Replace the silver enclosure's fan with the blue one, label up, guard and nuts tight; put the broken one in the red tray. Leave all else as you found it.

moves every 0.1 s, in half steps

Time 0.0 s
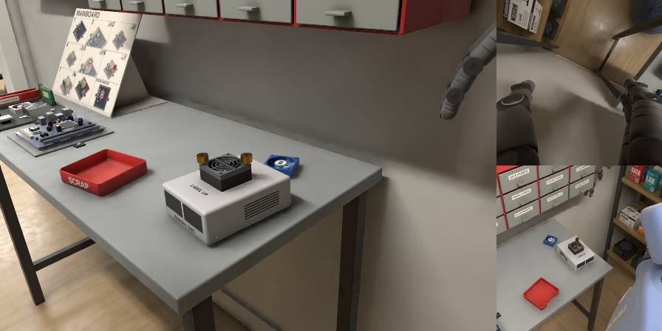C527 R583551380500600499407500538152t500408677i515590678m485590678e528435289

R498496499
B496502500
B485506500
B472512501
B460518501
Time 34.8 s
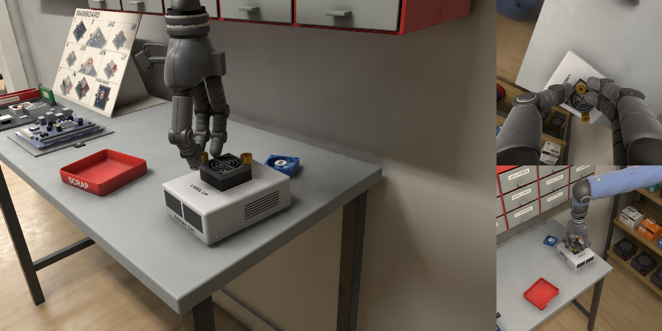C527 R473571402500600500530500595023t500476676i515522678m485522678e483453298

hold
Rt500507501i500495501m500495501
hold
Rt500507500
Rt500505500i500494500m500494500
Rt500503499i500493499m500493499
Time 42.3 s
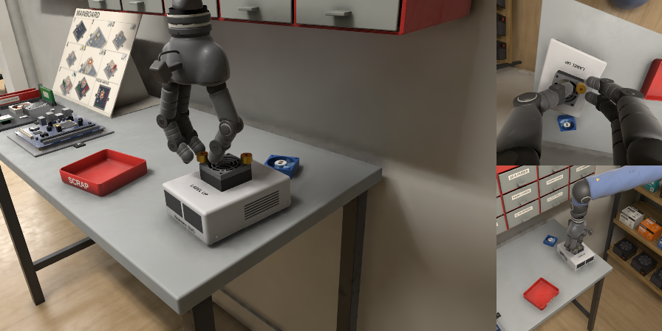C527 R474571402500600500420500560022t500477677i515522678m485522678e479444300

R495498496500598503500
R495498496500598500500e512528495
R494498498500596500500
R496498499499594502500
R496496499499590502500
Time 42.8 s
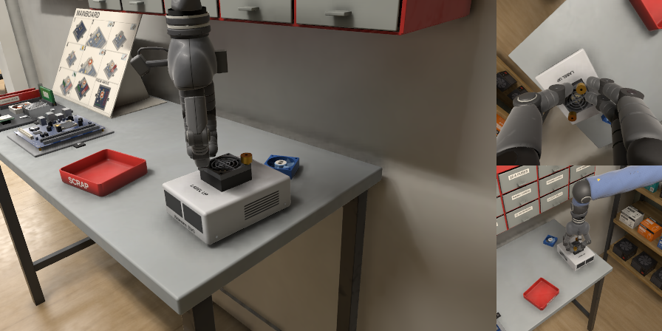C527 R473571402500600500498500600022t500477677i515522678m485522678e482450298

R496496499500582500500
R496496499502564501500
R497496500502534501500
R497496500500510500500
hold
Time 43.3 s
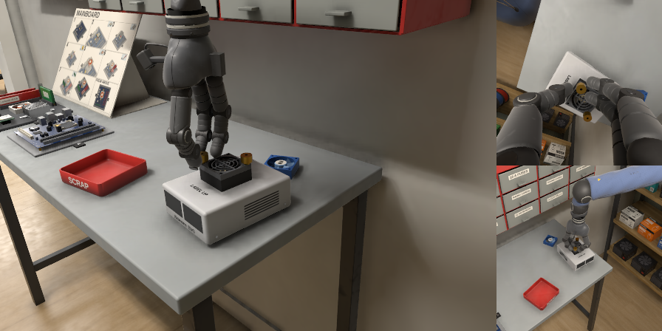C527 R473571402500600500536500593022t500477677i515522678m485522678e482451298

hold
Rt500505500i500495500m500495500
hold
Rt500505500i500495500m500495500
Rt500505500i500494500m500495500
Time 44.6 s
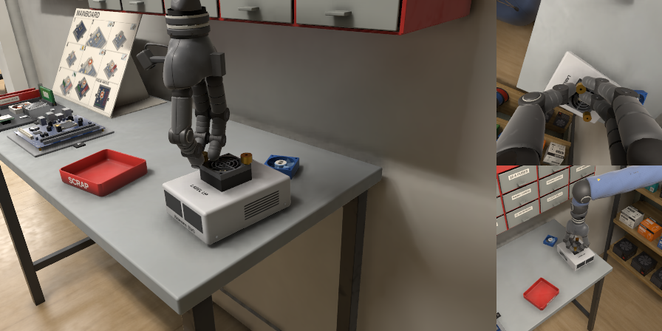C527 R473571402500600500535500594007t500483677i515514678m485512679e482451298

R497496497500490500500m500496498
R498496499501462498500e502504501
R498496499501434498500e494488508
R500496500500418497500t500505498i500495498
R500496500500408497500i500494498
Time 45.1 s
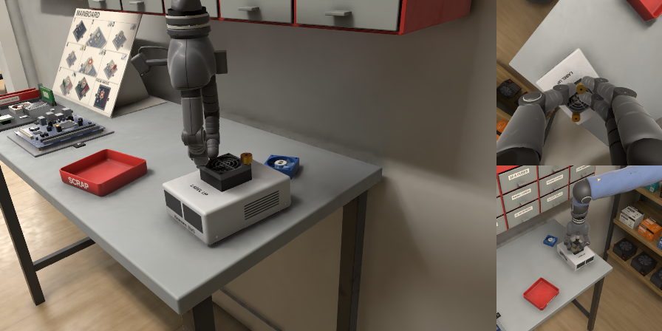C527 R473571402500600500493500600006t500484677i515513679m485511678e481448299

R500496500500406500500t500506498m500495498
R500496500500406500500
R499496502501404498500
R499496502500404497500
R499496502500406497500
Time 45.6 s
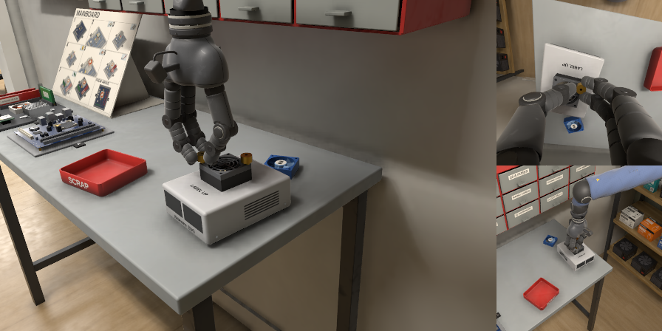C527 R474571402500600500418500557005t500484677i515513678m485511678e478442301

R499496502501406498500e494488508
R497496500501404498500
R497496500500402497500
R496496502498402499500
R496496502500402500500e490484512
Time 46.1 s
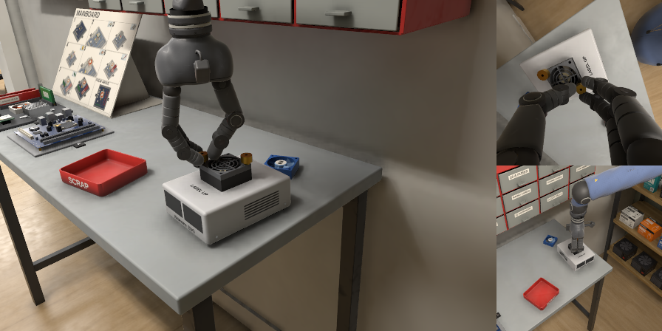C527 R474571403500600500404500470005t500484677i515512678m485511678e475435304

R497496500501400498500
R497496500501400498500
R496496502501400498500
R494496501501400498500e490484512
R496496499500402497500
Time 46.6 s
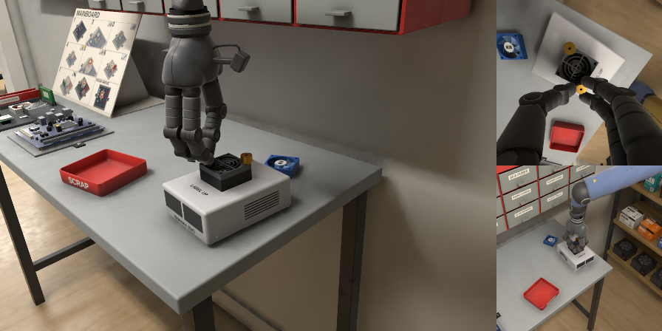C527 R473571403500600500468500405005t500484677i515512679m485511678e471429307

R496498499500402497500
R496496499500400500500
R496496499500400500500
R497498497501400498500
R497496497501402498500
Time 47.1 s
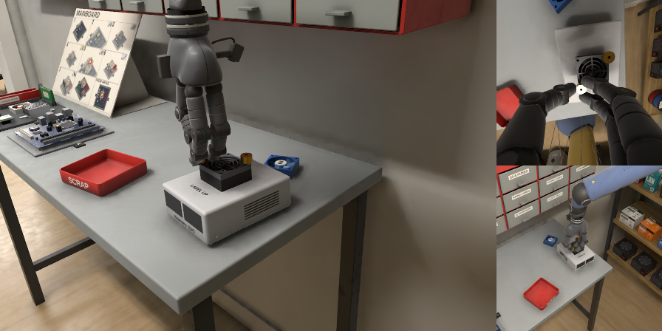C527 R473571403500600500557500418005t500484677i515512679m485511678e465421311

R497496497501402498500
R497498497500400500500
R497498497500408500500e504508501
R497498497501422498500e527532480
R500496497501450498500e524528484
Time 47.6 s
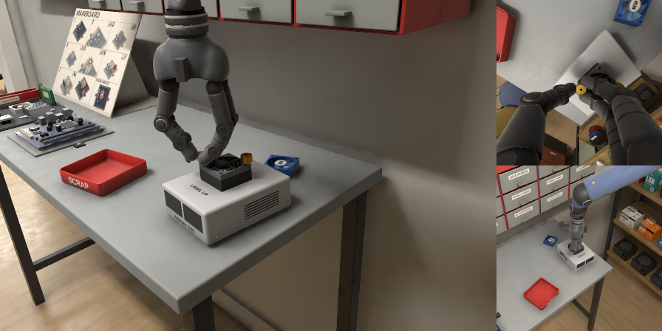C527 R473571403500600500599500489005t500484677i515512678m485511678e463420312

R498494499500480500500
R497492500500496500500
R497490500
R497490500
R497492500t500505498i500496498m500497499
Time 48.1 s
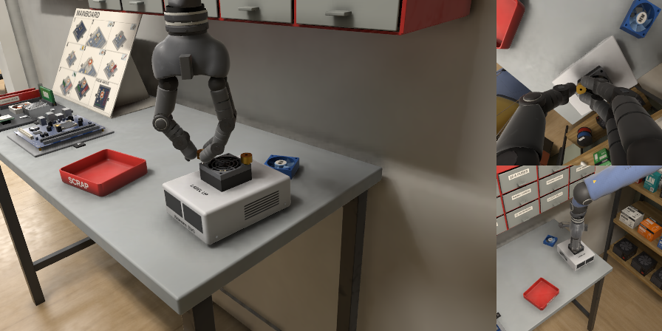C527 R473570403500600500600500499005t500484677i515512678m485511678e464420311

hold
hold
R497496497
hold
hold
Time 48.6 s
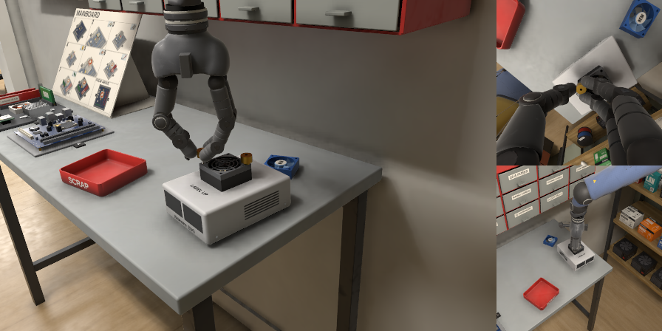C527 R473570402500600500600500498005t500484677i515512678m485511678e464420310

R497486500500508500500
R496472499500520500500
R495472496500546500500
R492484494500576500500
R491496495499594502500
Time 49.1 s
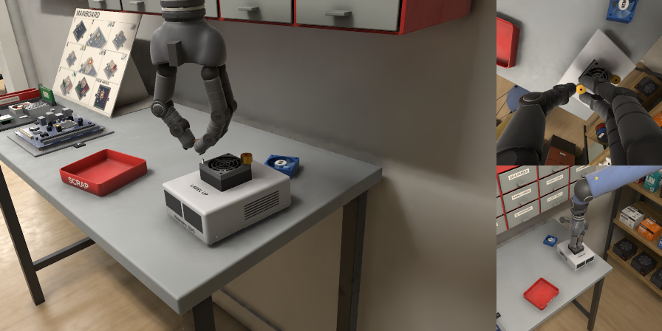C527 R472566402500600501594500465005t500484677i515512678m485511678e465420307

R491500495499596502500t500506498
R491498495500596500500i500495498m500496498
R489496494500596500500
R491496495499596502500
R491498495499596502500e522534489
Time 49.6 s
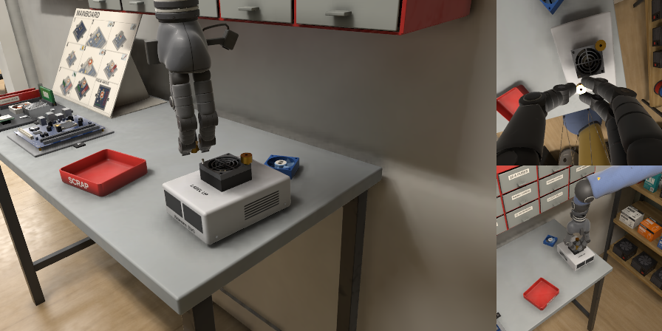C527 R470566401500600500530500405005t500484677i515512678m485511678e469427303

R490498497500596500500
R491496495500596500500
R491494495499596502500
R489496494499596502500
R489498494500596500500
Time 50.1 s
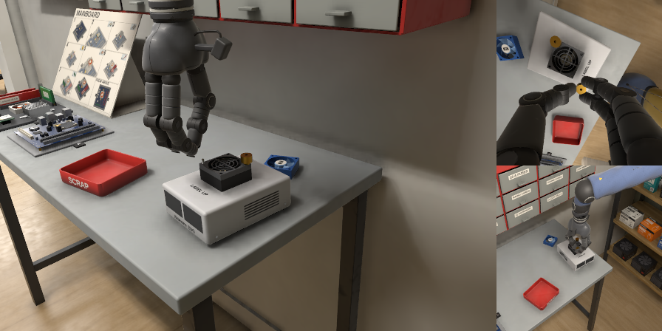C527 R468566400500600500443500418005t500484677i515512678m485511678e473433300

R491498495500598500500
R491496495500598500500
R491496495499596502500e518530491
R491498495500596503500
R491498495500596500500
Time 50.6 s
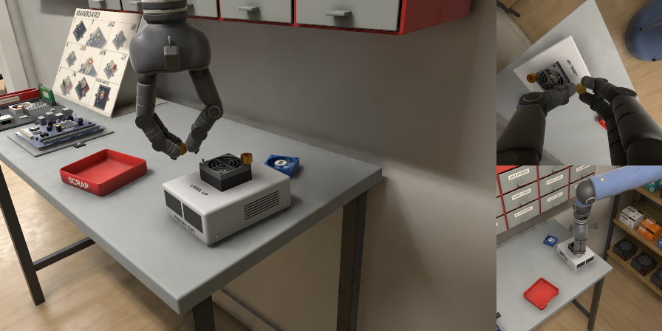C527 R466566399500600500400500495005t500484677i515512678m485511678e477439297

R491496495500596500500
R491498495499596502500
R491504495499592502500
R491514495500580500500
R494534495500548500500
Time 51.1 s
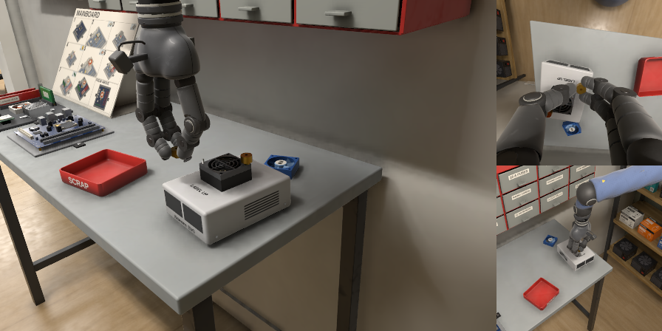C527 R465568398500600500430500572005t500484677i515512678m485511678e479443296

R497550497502518501500e516536508
R500550500t500505498e515534510
R497538500i500496498m500497499e511526509
R496518499i500495498e506516505
Rt500504498i500496499e503510500
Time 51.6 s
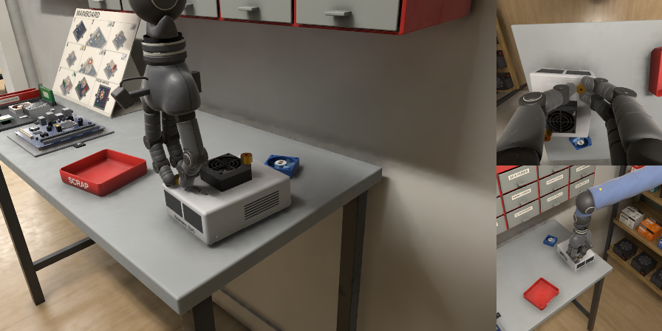C527 R464579398500600500436500577005t500484677i515512678m485511678e481449299

Rt500505498
R498496499t500504498
hold
hold
Rt500503499i500498499m500499500
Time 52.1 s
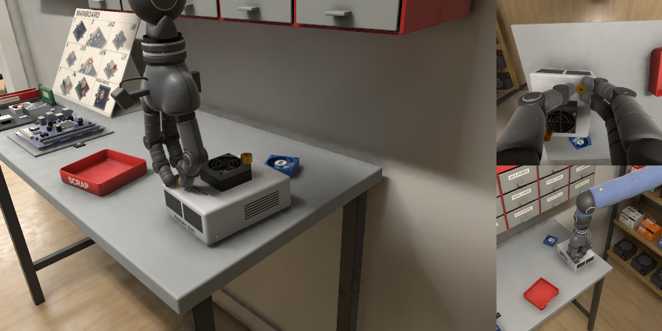C527 R464579398500600500436500577006t500484676i515512679m485511678e481449298

Rt500498500i500503499m500504500
Rt500494500i500508499m500510500
Rt500492500i500509500m500511500
Ri500509500m500510500
Rt500497500i500506500m500508500
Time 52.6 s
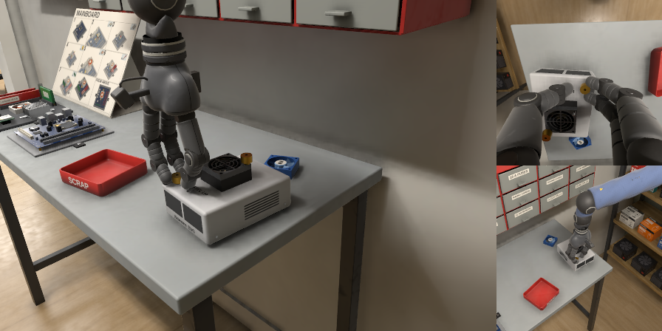C527 R464579398500600500436500577022t500477676i515522678m485521678e481449298

Ri500504500
hold
hold
Ri500499499
Ri500507500m500502500
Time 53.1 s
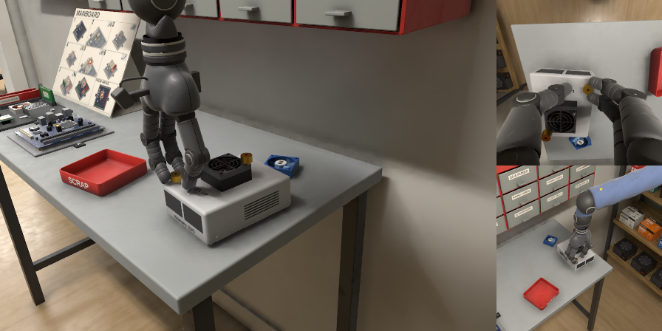C527 R464579398500600500436500577027t500476676i515526678m485525678e481449298

Rm500503501
Ri500507500m500504501
Ri500507500
Ri500507500m500502501
Ri500508500m500500501
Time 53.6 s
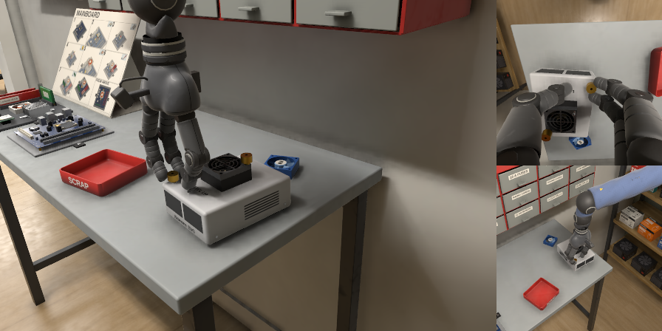C527 R464579398500600500436500577034t500476676i515536678m485529679e481449298

Ri500508500m500498500
hold
Ri500499500m500498499
Ri500498500
hold
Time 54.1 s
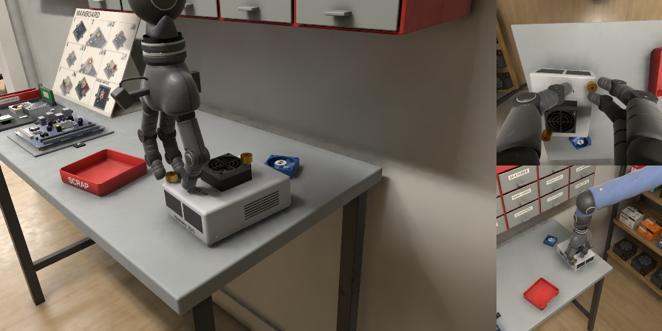C527 R464579398500600500436500577035t500476676i515541678m485527678e481449298

hold
Ri500510500m500502500
hold
Ri500510500
Ri500508500
Ri500505500
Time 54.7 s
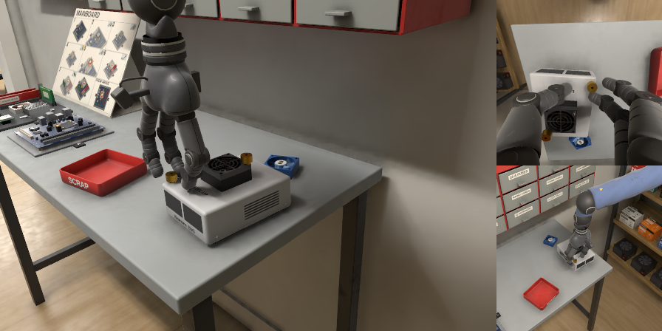C527 R464579398500600500436500577042t500476676i515551678m485528678e481449298

hold
hold
hold
hold
R498476499t500501500i500492500m500494500
R498454499498504499500i500488500
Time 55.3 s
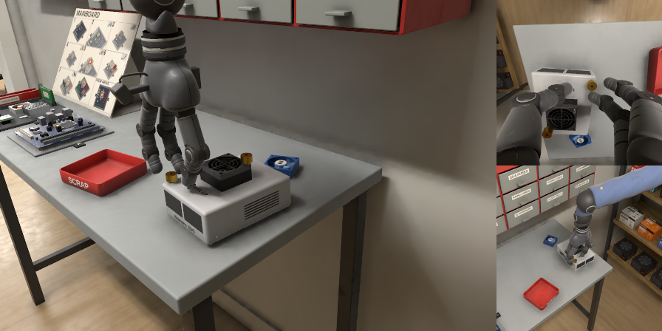C527 R465576398500600500436499577040t500476676i515551678m485526678e481448298

R506434499498516499500i500488500m500494500
R514430501500534500500i500488500
R530452501500562500500i500488500
R541482503500586500500i500488500
R550498505499596502500i500487500e504508501
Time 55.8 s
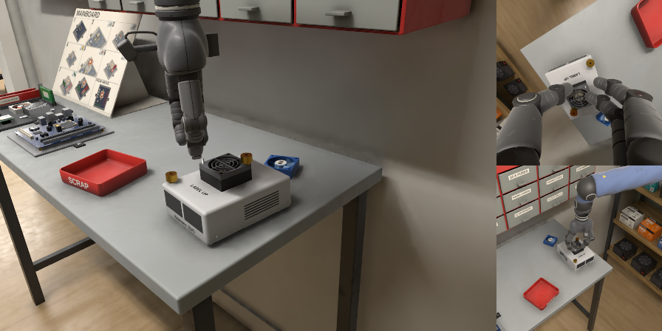C527 R472565398500600500485500599028t500477676i515533678m485522678e480445294

R550500505500596500500i500487500e499498507
R547496506500598500500t500503499i500499499m500497499e502504504
R544494503500596500500t500500501i500497500m500500499
R544496503500590500500t500499501i500497500
R540498502501580498500t500498500m500501500
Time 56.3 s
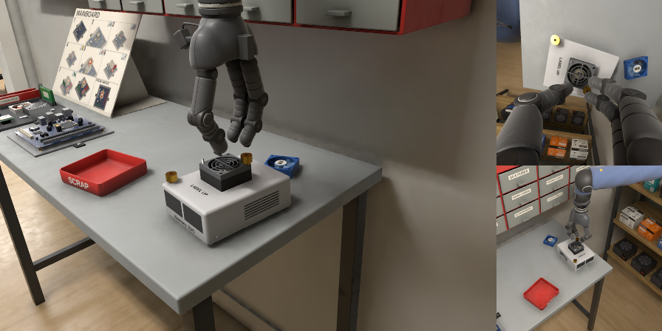C527 R486565400500600500567500575023t500477677i515524678m485521677e480447295

R530498501501562498500t500499500
R518496500500542500500
R507496501500522500500
R500496500
hold
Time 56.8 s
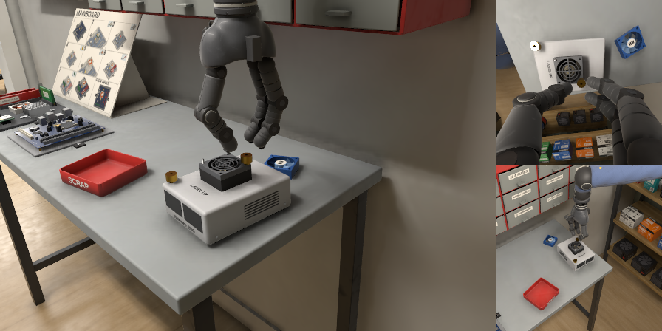C527 R490565400500600500584500554023t500476677i515522678m485522678e481449294

hold
hold
R499510502498504499500
R499522502498510499500
R499526502
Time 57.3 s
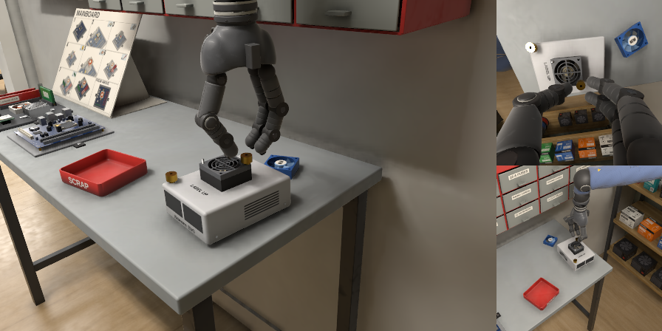C527 R490569400500600499586500550023t500476677i515522678m485522678e481449296

R498524499
R497512497
hold
R497496500
hold
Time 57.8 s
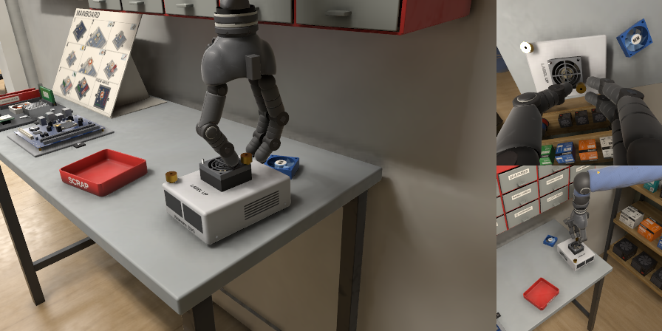C527 R490572400500600500586500550023t500476677i515522678m485522678e482451297

hold
hold
Rt500507500i500495501m500495501
hold
Rt500508500i500495501
Rt500505500i500493499m500494500
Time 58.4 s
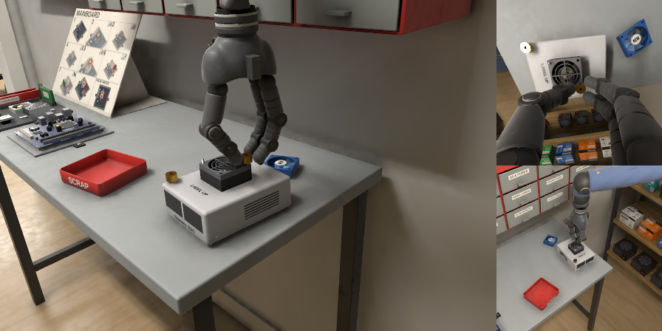C527 R490572400500600500586500550012t500483677i515517679m485517679e482451297

Rt500505500i500493499m500494500
Rt500507499i500494499m500494500
Rt500509497i500493498m500496499
Rt500510496i500491497m500494498
Rt500511495i500490497m500491497
Rt500511494i500490496m500490496
Ri500489496m500489496
Rt500512494i500490496
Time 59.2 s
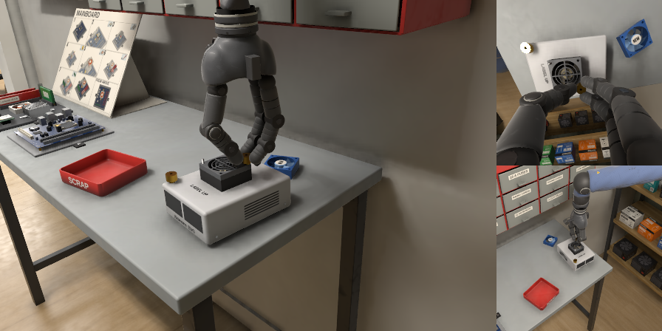C527 R490572401500600500586500550004t500485677i515511679m485511679e482451297

R498496499500498500500
R498496499500482500500
R498496499500462500500
R498496499500454500500
R498496499501456498500t500502500i500500499e502502501
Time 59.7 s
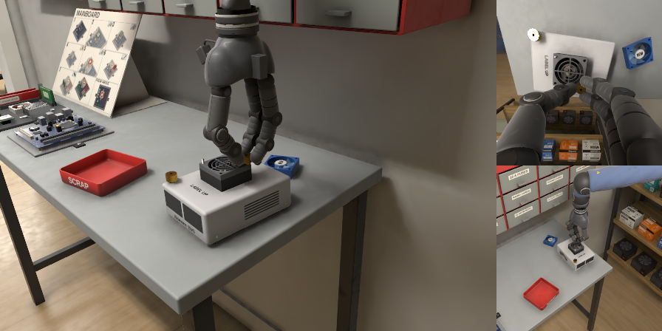C527 R490572400500600500570500572004t500485677i515511678m485511678e481449297

R498496499501474498500t500503500
R498496499500492500500t500505499
Rt500508498i500498499m500492497
Rt500510497i500496499m500494498
Rt500512496i500495499
hold
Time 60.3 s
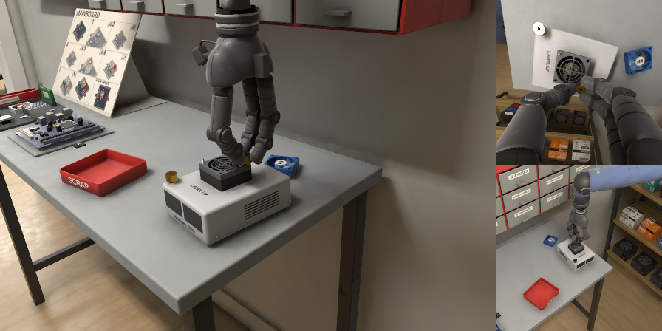C527 R490572400500600500564500577005t500485678i515512679m485511679e482449297

R497498500500494500500
R500498500500468500500
R500498500501438498500
R500498500501418498500
R500498500500406500500t500502498i500498499
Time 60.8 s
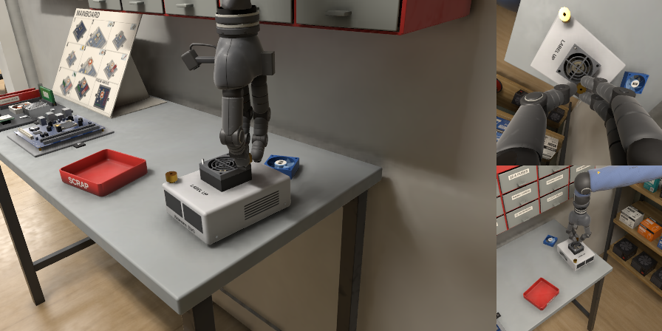C527 R490572400500600500521500598004t500485678i515512679m485511679e480447297

R500498500500402500500t500503497i500497498
R500498500501402498500t500505496i500496498
R500496500500402497500t500508495i500495497m500495498
R500496500500402497500t500511496i500495498m500497499
R499496502500402500500i500494498e491484514
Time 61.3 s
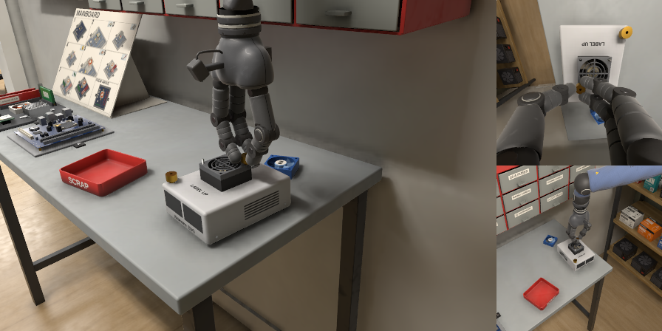C527 R491572400500600500434500576005t500484676i515511678m485510678e477440300

R499496502500402500500
R500496503501404498500
R497496503501404498500
R497496503500402497500
R497496503500402497500
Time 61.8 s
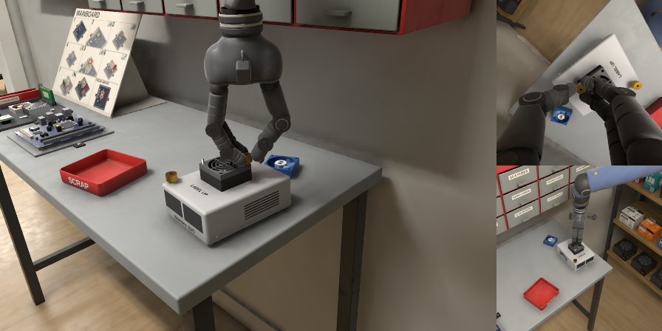C527 R492572401500600500400500494005t500484676i515511678m485511679e473433304

R496496505500402500500
R495496503500400500500t500502500i500499500
R495496503501398498500t500504500i500498500m500497499
R495496503501398498500t500505500m500498499
R496498502501398498500t500508500i500496499m500499500
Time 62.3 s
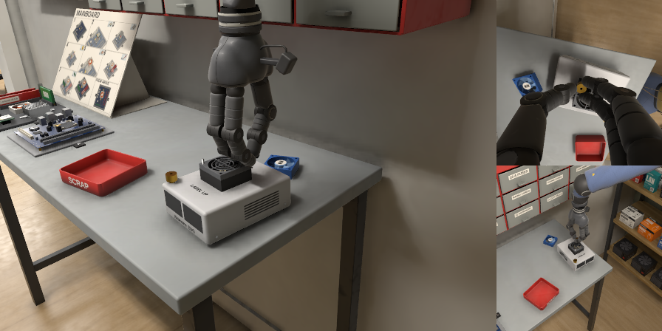C527 R491571402500600500447500415005t500485678i515514679m485510679e467424310

R496498499501398498500t500509498m500501500
R496498499501398498500t500509497i501494498
R496498499500398500500
R497498497498400499500
R497498497501400498500
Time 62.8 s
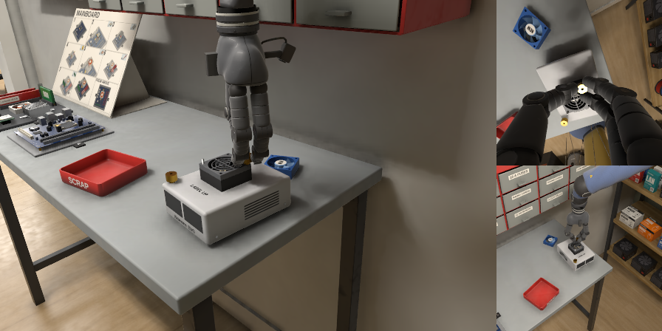C527 R490571402500600499538499408004t500487678i515515680m485512679e459415318

R497498497501398498500
R498498496501398498500
R500498497501398498500
R500498497501402498500e483488527
R501498498501412498500e515514494
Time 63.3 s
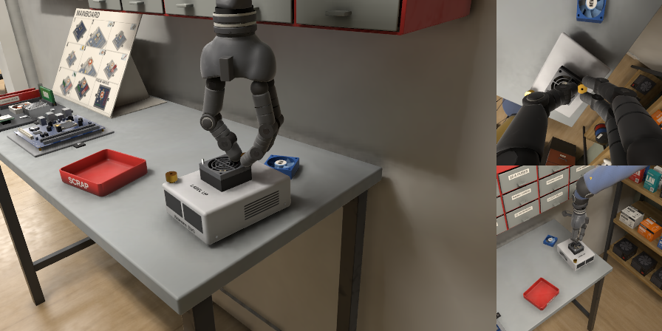C527 R490571401500600500597500476004t500487678i515514680m485512679e451408325

R503498500500430500500t500499498i500495499e541536466
R503498500500462500500t500496498i500496499
Rt500496498i500497499e515516494
Rt500500498i500499500m500502501
R496496502501500498500t500504498
